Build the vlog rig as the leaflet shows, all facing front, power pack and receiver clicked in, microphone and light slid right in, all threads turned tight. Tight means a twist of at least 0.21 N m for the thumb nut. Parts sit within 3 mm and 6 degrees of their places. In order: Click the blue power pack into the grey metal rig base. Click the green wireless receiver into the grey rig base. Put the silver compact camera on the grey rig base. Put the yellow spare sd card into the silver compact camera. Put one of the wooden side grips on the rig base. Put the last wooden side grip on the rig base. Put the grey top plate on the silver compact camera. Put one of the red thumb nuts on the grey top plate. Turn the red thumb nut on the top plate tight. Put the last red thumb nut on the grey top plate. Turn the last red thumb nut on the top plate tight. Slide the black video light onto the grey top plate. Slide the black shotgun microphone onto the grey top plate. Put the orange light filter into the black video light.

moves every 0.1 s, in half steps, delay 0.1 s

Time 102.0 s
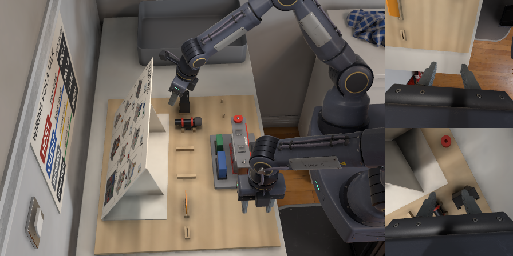C549 R480788532469594511533499594053e562688538 L539767410500600500600500505050e604670388

R405522549501456518500
R418522540501462518500
R438522529501474514500
R461520514500484508500
R484510505
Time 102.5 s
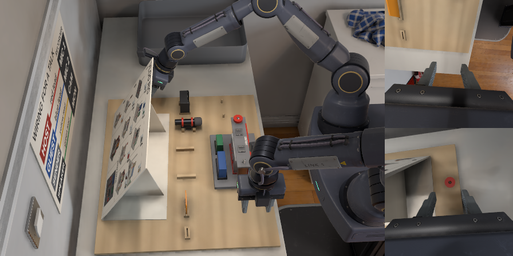C549 R457795544454589500498499600053e554706552 L539767410500600500600500505050e604670388

R496502500
hold
hold
R494514500
R486530499
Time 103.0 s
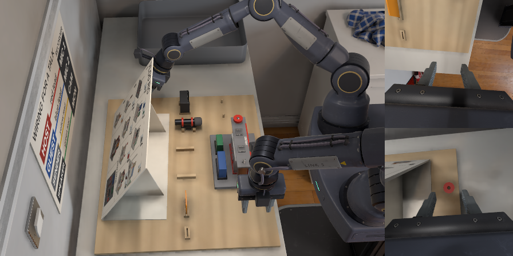C549 R455797545453588498495500600053e553709553 L539767410500600500600500505050e604670388

R480542497
R480542497
R484534499
R490522499500500502460
R494510500500500502460
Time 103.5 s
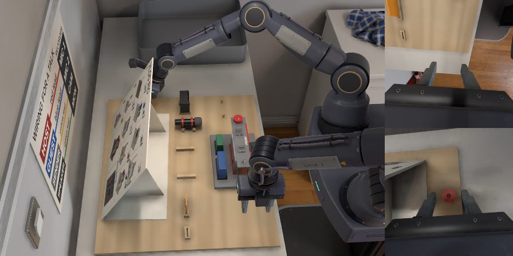C549 R450807545453588498495500600053e547719551 L539767410500600500600500505050e604670388

R498502500500500500460
hold
hold
R502498500500500502461
hold
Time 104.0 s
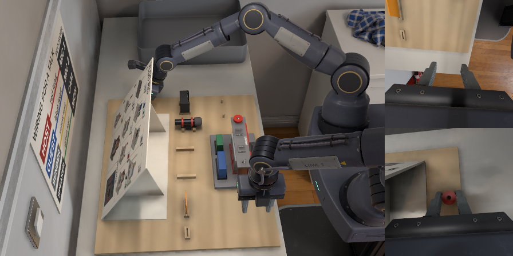C549 R449808544453588498495500600029e546721551 L539767410500600500600500505050e604670388

R502498500
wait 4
R510476495500494500500
R523454487500484500500
R544450462500466500500
R566460433500448500500
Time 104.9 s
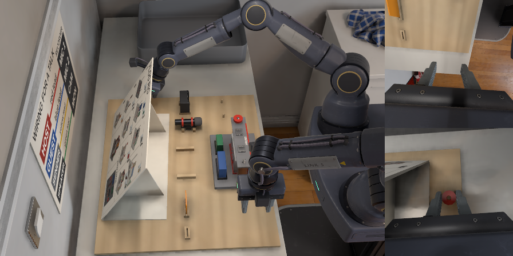C549 R451804543453588495490500599028e549717553 L539767410500600500600500505050e604670388

R574468422500442500500
R576470418500440498500e536484538
R578472416500438498500
R580472418500438500500
R580472418498438500500
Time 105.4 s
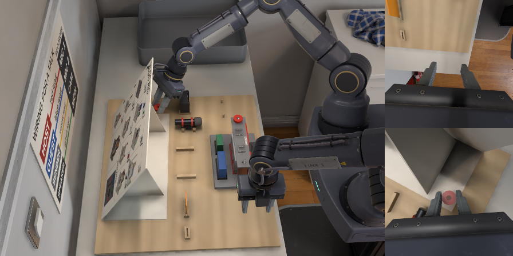C549 R470795523462588473441499581028e559709562 L539767410500600500600500505050e604670388

R582472418498438498500
R580472420500440498500
R580472418500440500500
R582472422500440500500
R584472422498438498500
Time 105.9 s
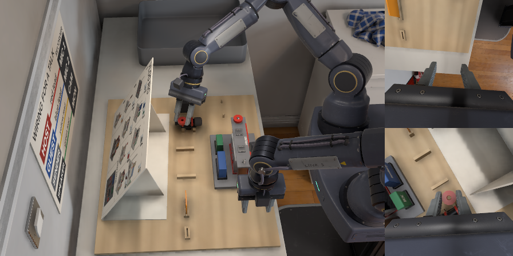C549 R491788501482588457407499536028e564706565 L539767410500600500600500505050e604670388

R582472424498438498500
R582474424500440498500
R582472424500440500500e475508479
R582472426500440500500e471512474
R580474430500442500500
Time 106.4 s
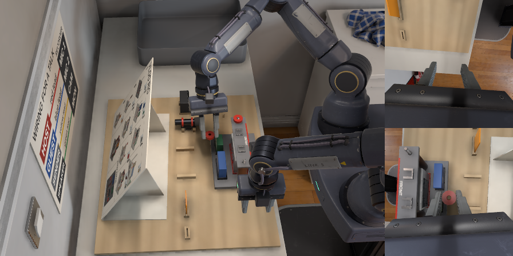C549 R514780480510588454402499478028e560707562 L539767410500600500600500505050e604670388

R580472428500442498500
R578474430500442498500
R567480441500450500500
R546496462498466500500
R525510481498482500500
